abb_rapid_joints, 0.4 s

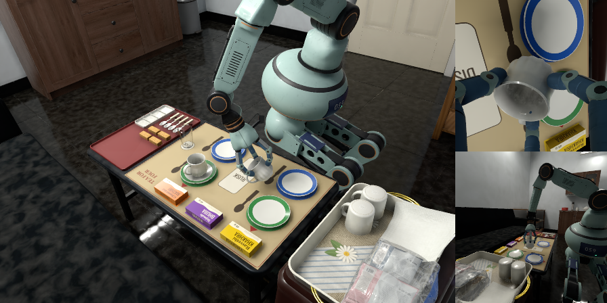R joints 97 56 105 51 50 -105, 2 -438 525, 42 17 -89, 75 -62 23, 56, tips 0 -39 147, 24 15 145, -34 22 146. Torso joints 23. Base. Camera 533 -1086 1240, -57 55 -62, 74 67 -8
MoveAbsJ [97.0,55.7,104.6,51.0,50.4,-105.5], vmax, fine, tool0;
g_MoveTo 55.8;
Set_thumb [0.0,-39.2,146.6];
Set_index [24.4,14.7,144.9];
Set_middle [-33.7,21.6,146.3];
Set_torso [23.3];
Set_base [0.0,0.0,0.0];

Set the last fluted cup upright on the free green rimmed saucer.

MoveAbsJ [76.9,46.3,103.8,23.7,28.6,-68.6], vmax, fine, tool0;
g_MoveTo 41.2;
Set_thumb [0.0,-20.6,141.4];
Set_index [12.9,7.6,140.0];
Set_middle [-16.7,1.6,139.3];
Set_base [-0.1,0.0,0.0];
